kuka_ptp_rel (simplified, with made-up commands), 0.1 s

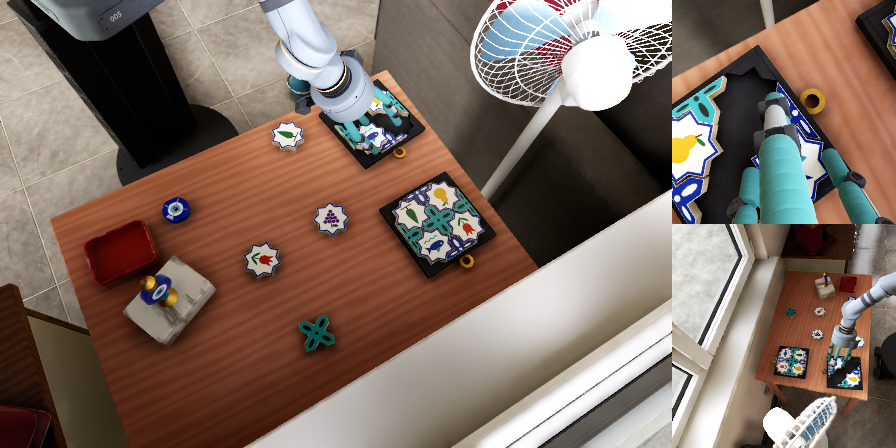R joints -49 55 52 89 -121 -40 59, 662 192 54, 27 40 -88, 96 -12 24, 69. Torso joints 723. Base. Camera 944 -285 836, -24 31 -92, 75 66 2

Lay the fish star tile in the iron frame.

PTP_REL {A1 0.00, A2 -0.01, A3 0.30, A4 -0.12, A5 0.15, A6 0.14, A7 -0.26}
GRIP(58.6)
